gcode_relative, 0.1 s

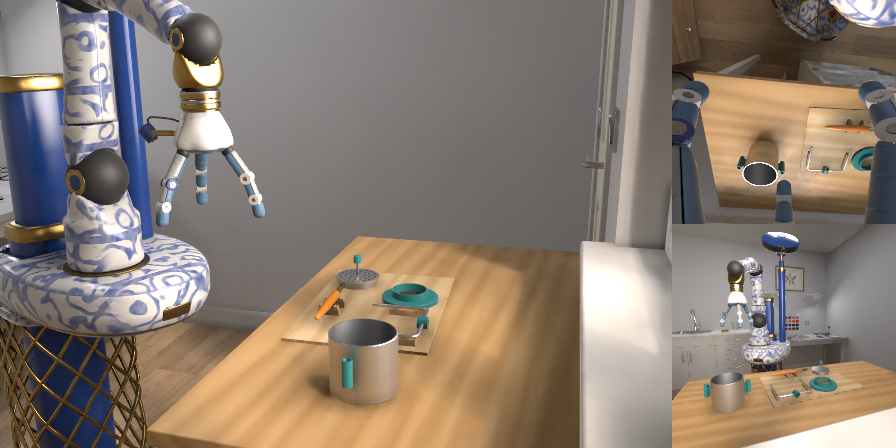R 395 -1 248, 0 0 -100, 0 100 0, 142, tips 0 -82 147, 71 41 147, -71 41 147. Base. Camera 1257 -633 496, -66 71 -26, 73 68 -2

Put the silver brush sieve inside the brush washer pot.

G91 G1 X-1.2 Y16.1 Z-5.2 A0.0 B0.0 C-0.6 S128.4
M100 (thumb) 0.0 5.1 0.0
M100 (index) -4.1 -3.0 0.0
M100 (middle) 4.1 -3.0 0.0
